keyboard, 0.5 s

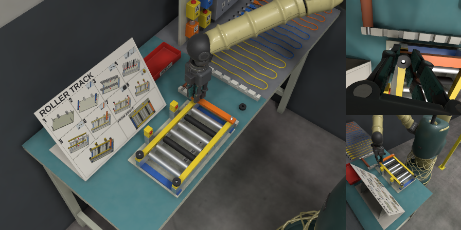R 85 1060 845, 0 100 0, 65 0 -76, 23. Base. Camera 1151, 0 82 58, 100 0 0

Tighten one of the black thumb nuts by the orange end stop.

> z11
